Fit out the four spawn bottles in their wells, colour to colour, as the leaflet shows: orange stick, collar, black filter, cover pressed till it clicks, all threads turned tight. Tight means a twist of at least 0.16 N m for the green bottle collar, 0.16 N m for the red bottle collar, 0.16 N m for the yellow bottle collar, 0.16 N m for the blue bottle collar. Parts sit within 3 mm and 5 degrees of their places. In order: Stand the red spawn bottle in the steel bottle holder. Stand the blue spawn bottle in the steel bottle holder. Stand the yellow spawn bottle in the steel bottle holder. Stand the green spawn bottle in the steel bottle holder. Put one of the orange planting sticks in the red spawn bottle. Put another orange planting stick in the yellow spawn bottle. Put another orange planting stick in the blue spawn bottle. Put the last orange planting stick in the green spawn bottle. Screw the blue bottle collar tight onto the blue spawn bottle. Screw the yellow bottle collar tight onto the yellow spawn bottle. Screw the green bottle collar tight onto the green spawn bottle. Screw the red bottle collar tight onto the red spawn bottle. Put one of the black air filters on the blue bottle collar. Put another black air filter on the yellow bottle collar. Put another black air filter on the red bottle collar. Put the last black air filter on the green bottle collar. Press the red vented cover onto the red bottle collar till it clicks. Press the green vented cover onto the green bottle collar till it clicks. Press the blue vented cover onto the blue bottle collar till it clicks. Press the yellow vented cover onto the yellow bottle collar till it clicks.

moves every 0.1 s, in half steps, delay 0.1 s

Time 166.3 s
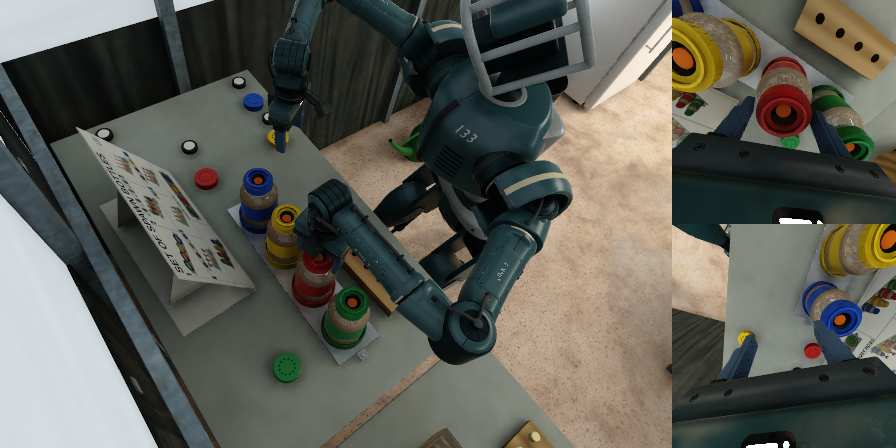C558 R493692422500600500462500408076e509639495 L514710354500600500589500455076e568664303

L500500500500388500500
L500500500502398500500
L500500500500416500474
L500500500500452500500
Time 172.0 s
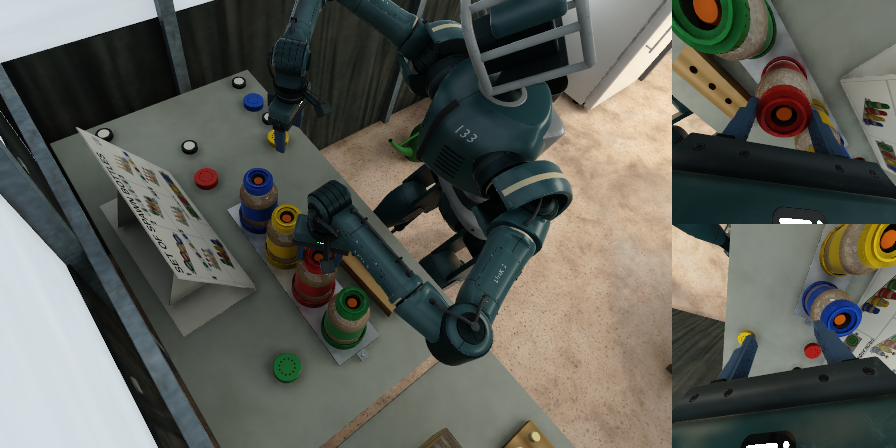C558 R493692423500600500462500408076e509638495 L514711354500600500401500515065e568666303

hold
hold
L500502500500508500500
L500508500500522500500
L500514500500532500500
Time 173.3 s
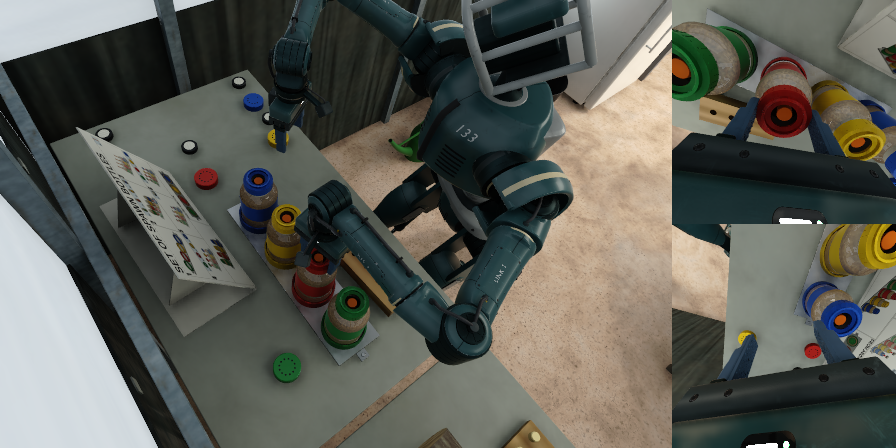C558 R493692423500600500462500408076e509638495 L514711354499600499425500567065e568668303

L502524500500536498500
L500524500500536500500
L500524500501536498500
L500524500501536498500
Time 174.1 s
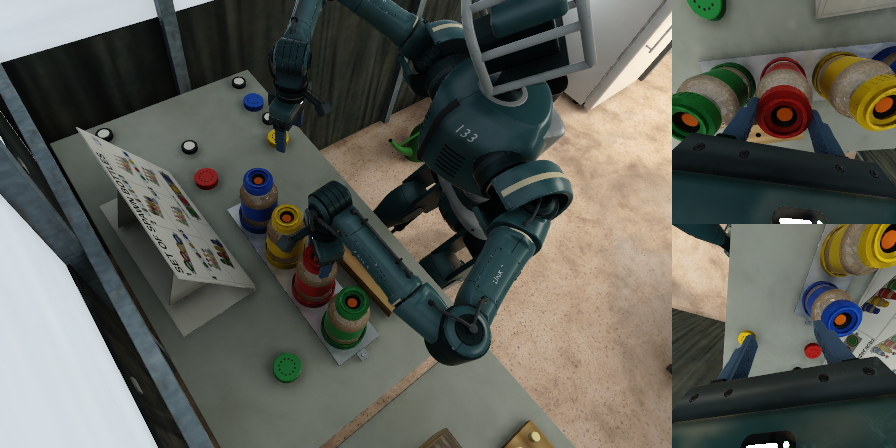C558 R493691423500600500462500408076e509638495 L514712354499600500473500596064e568669303

L500524500501522498500
L498502499500498500500
hold
hold
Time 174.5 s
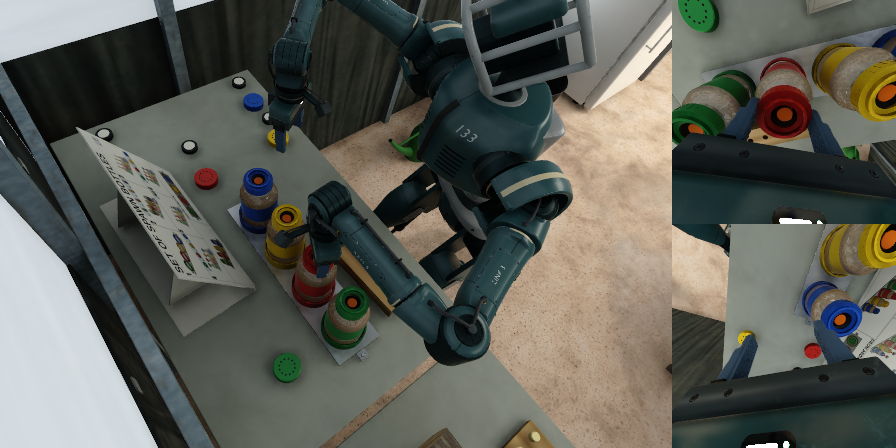C558 R493692423500600500462500408076e509638495 L514712354499600500477500597064e568669303

hold
hold
L502502500500500498512
R499502504 L502496500501500498500
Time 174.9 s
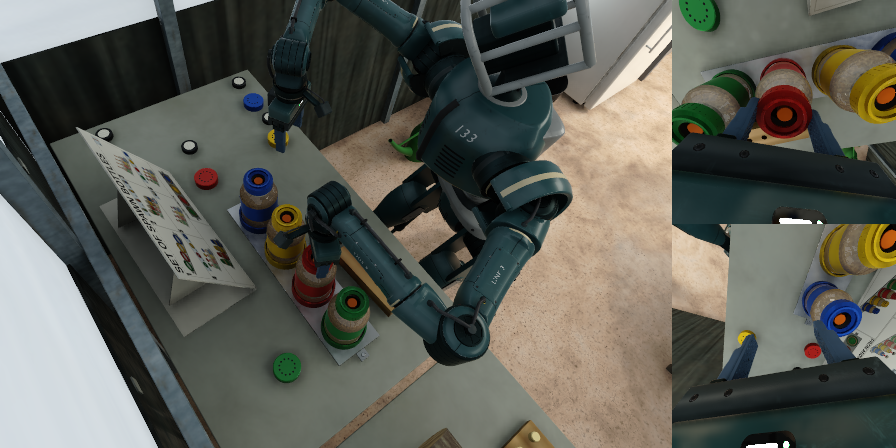C558 R493691423500600500462500408076e509638495 L514712354499600500477500597065e567669303

R489512523500502500500 L502472500
R478522546500506500484 L500446498
R470532571500508500500 L496436491500494498500
R465538584500508500500 L493438477500486498500e506458499
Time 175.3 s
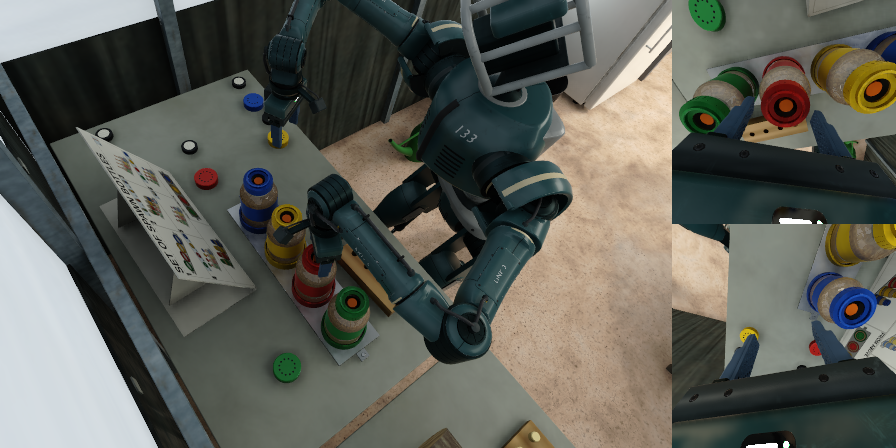C558 R489695430500600500459500409067e509640500 L514704353500600501476499597076e567666304

R462540589500510500500 L485450446498470500500e520452491
R462540591500510500500 L478462417498454500500
R460540590500510500500 L474476399500446500500
R460540590502510500500e527524553 L474486397500444500500
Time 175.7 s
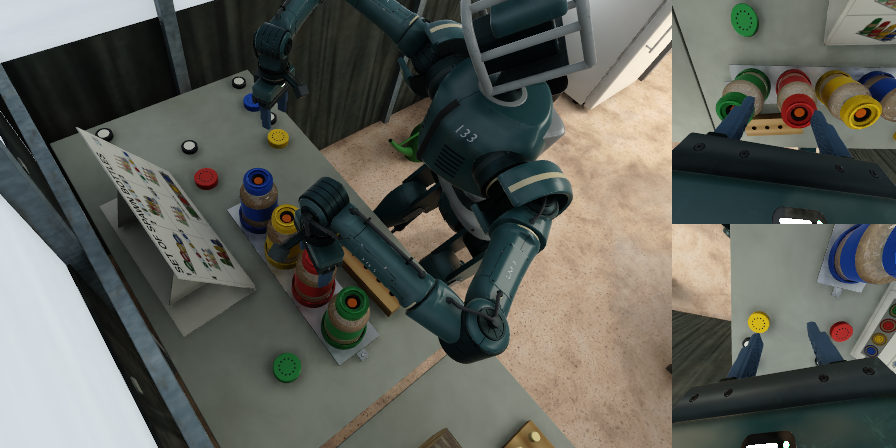C558 R481703450501600499453500412060e513647515 L510694340500600500452500588076e570659302

R460540590502510500500e528520547 L477492411500452500500
R460538590500510502500 L481498430498462500500
R460542592500510502500 L489502462498478500500
R460540592500510500500 L497502488
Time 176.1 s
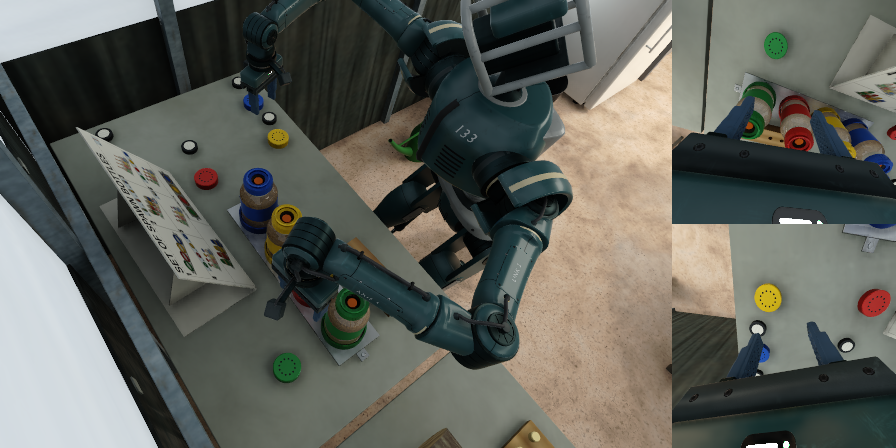C558 R473712469500600500446500416060e519653526 L506692322500600500426500567076e574658300

R460540592500510500500
R460540590502510500500
R460540590502510500500e511514514
R460540590500510502500e509510510
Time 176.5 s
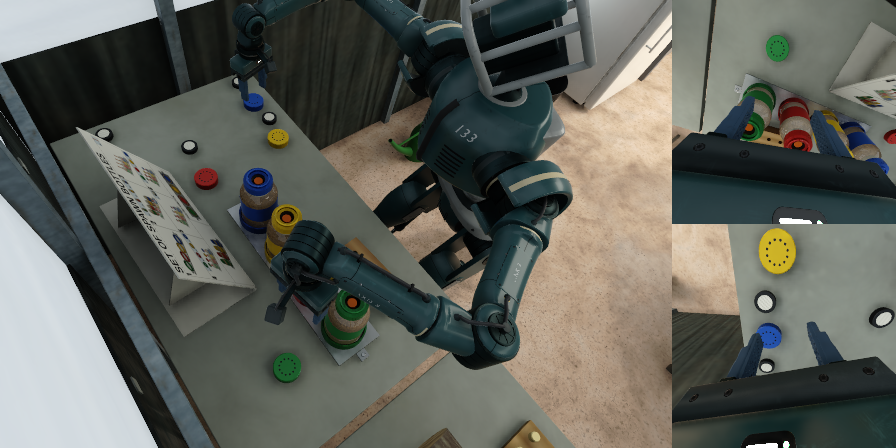C558 R464721490501600500440501420060e524659532 L506693322500600500425500566076e574658300

R460540590500512502500
R460540590500510500500
R460542590500510500500
R461540587500510502500
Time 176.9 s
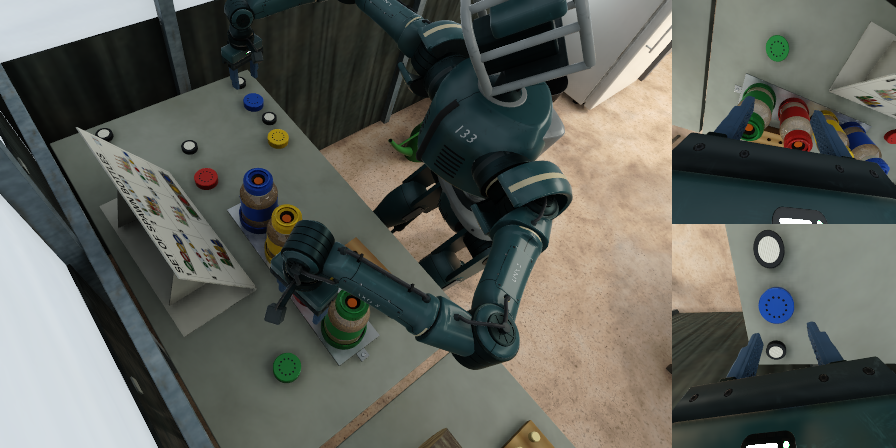C558 R455730510501600500434500425060e525662533 L506693322500600500425500566076e574658300

R468534573500508502500
R474526555502506500500
R485514530
hold
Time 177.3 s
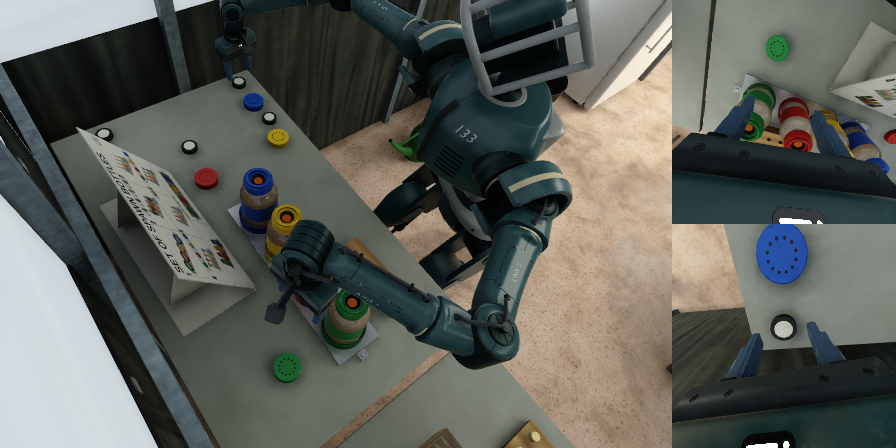C558 R449737525501600500430501429060e521666530 L505693322500600500425500566076e574658300

L500500500
hold
R500504502
R497520507e497502495
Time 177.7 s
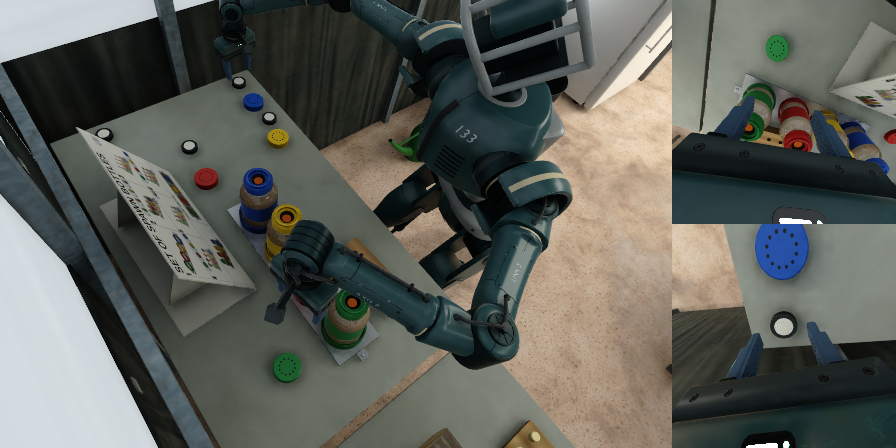C558 R449737525501600500430501429060e521666530 L505693322500600500425500566076e574658300

R496538509e494510491
R497546505499500502500e492516494
R498544500e492516494
R500526500
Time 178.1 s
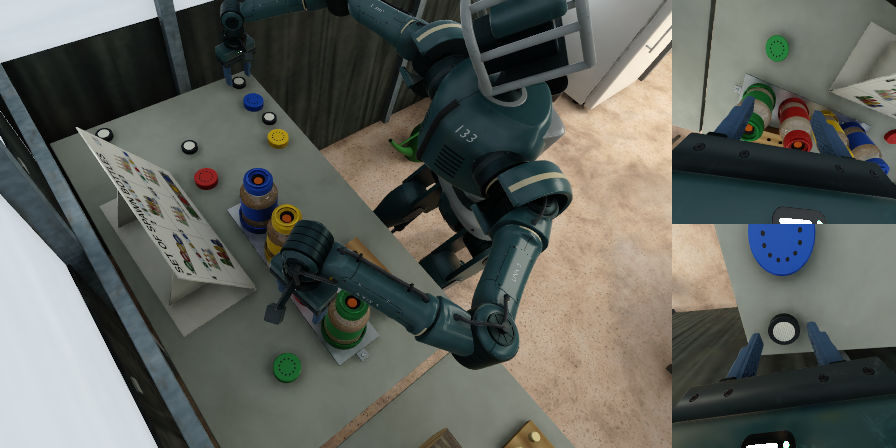C558 R448746526500600500430500429060e520669528 L505693322500600500425500566076e574658300

hold
hold
R500500500500500500479
hold
hold
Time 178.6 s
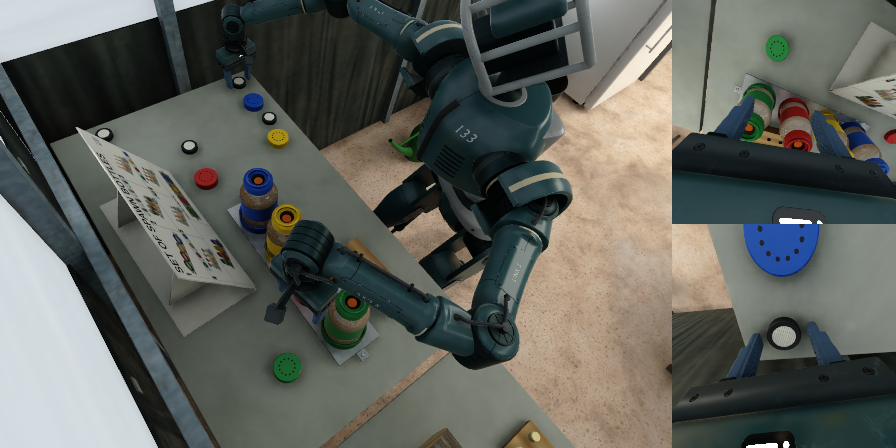C558 R448747526499600500430500429060e520669528 L505693322500600500425500566076e574658300

hold
hold
hold
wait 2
R500478498
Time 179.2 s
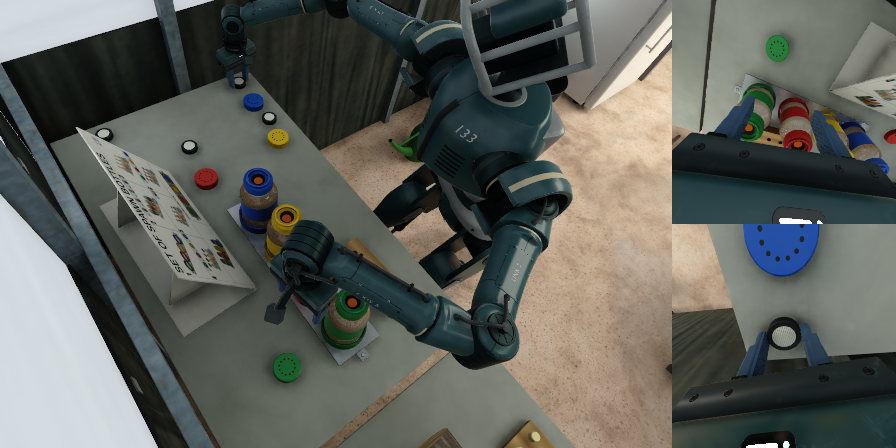C558 R448747526500600500430500429042e520669528 L505693322500600500425500566076e574658300

R503456493
R507444470
R513444443
R517448424
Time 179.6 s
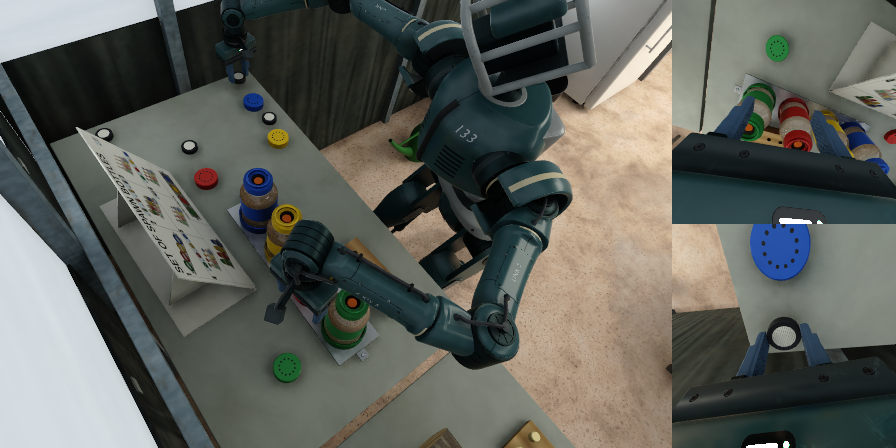C558 R449738522499600500430499429042e522665531 L506693322500600500425500566076e574658300

R520452413e502474500
R521456407
R522458404
R522462402
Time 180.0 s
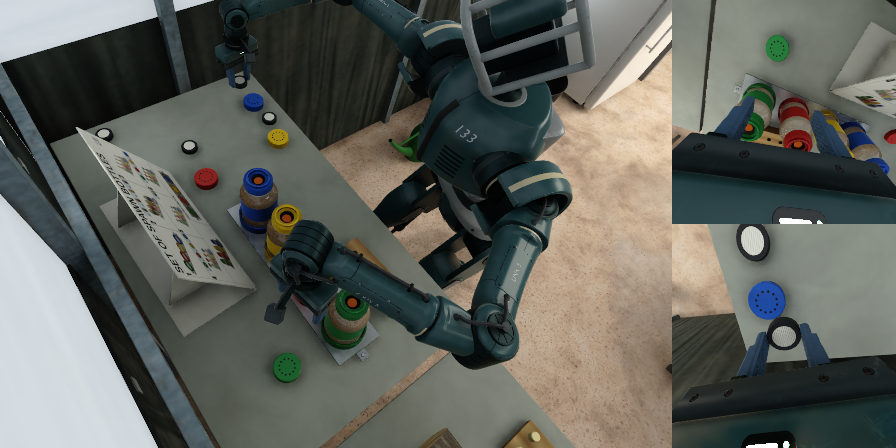C558 R454727502499600500430500429042e522660530 L505693322500600500425500566076e574658300

R522464404
R520464403500500500500e479476470
R522466402e478474466
R522468402e477476462
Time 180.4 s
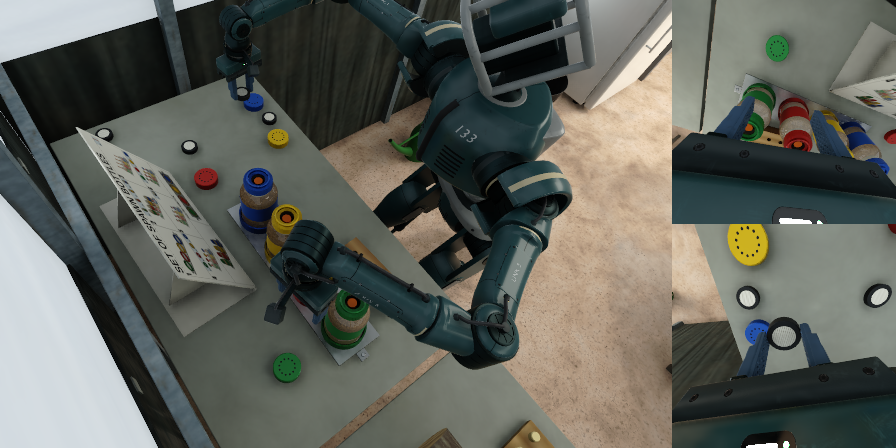C558 R457720484500600500430500429042e519657526 L505693322500600500425500566076e574658300

R522468402
R522466402
R522466402
R522468402e476476444
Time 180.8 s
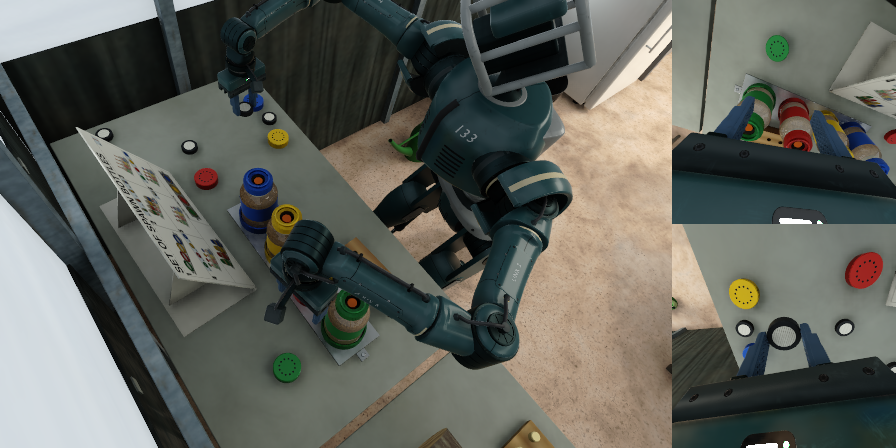C558 R462713462500600500429500429042e513652516 L505693322500600500425500566076e574658300

R522470402e477474436
R522470402e478478433
R522470402e481480428
R522470402e484480426
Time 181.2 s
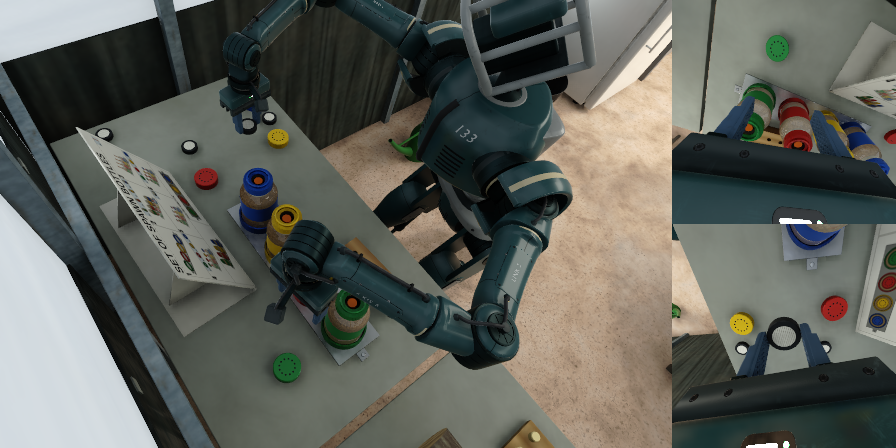C558 R467705438500600500429500429042e507646499 L505693322500600500425500566076e574658300

R522470402e488482423
R522470402e491484418
R521472405e497484417
R517476418
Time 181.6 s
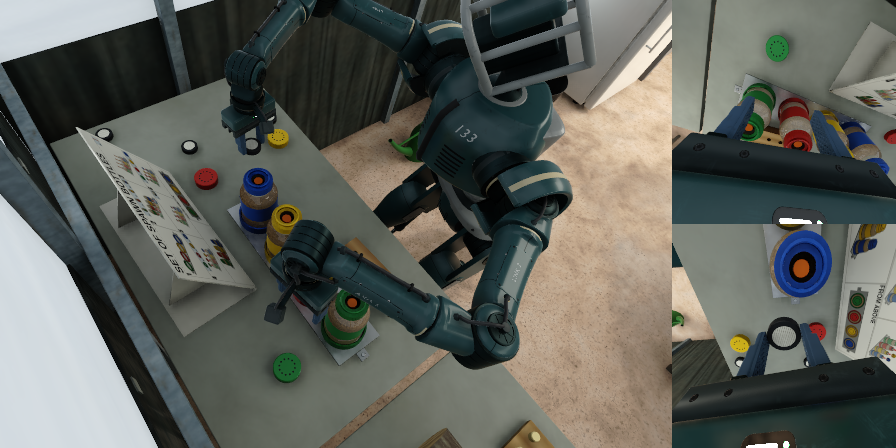C558 R472698416500600500430500429042e505642481 L505693322500600500425500566076e574658300

R514482437
R509492467
hold
R498500500
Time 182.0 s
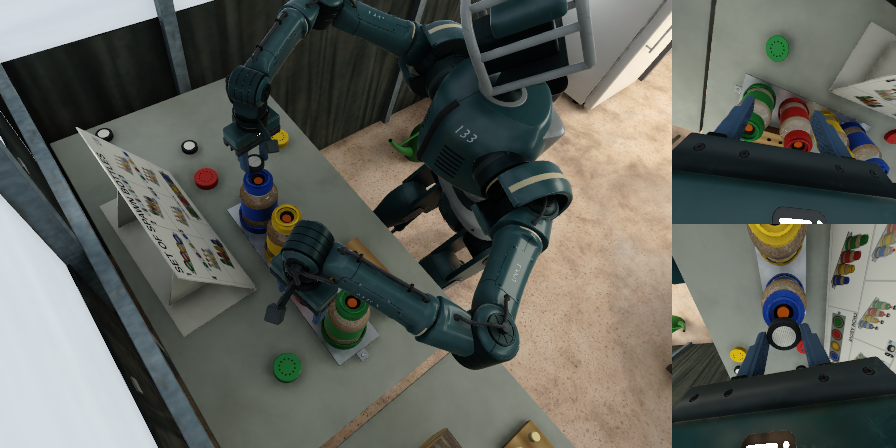C558 R475695405500600500430500429042e505641473 L506693322500600500425500566076e574658300

hold
R501502498
R506510492
R511518485
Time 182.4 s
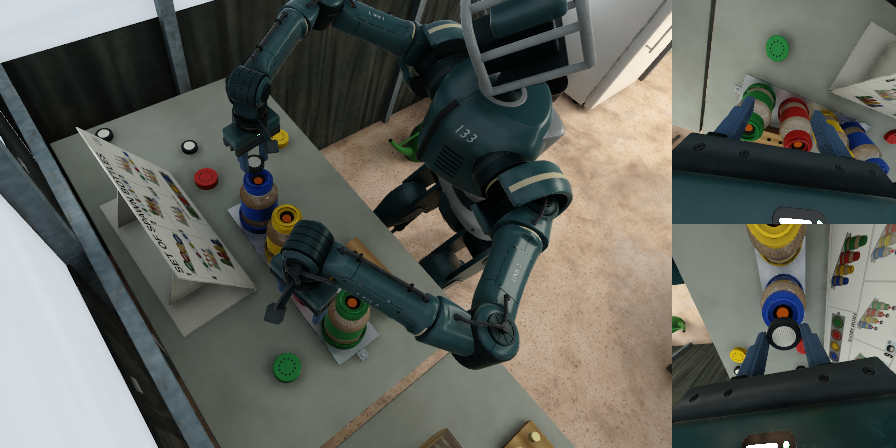C558 R475696405500600500429500429042e505642473 L505693322500600500425500566076e574658300

R509530487
R505536495
R500534500
R500526500
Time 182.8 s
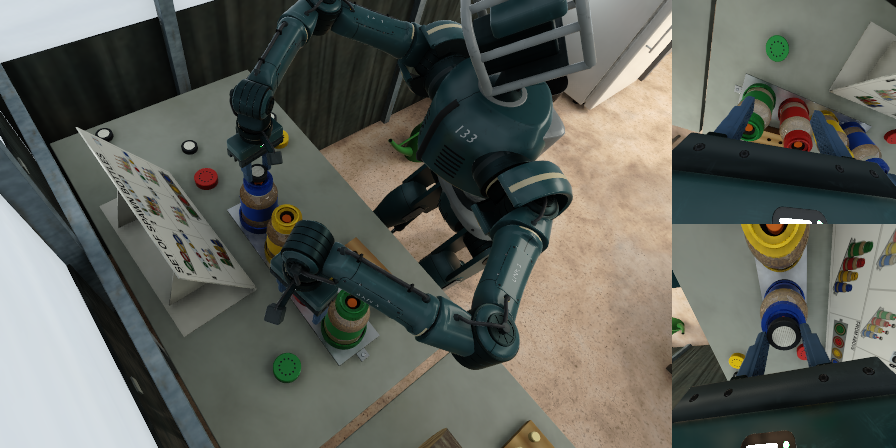C558 R476702403500600500430500429042e504645472 L505693322500600500425500566076e574658300

R500514500
hold
hold
R500502500
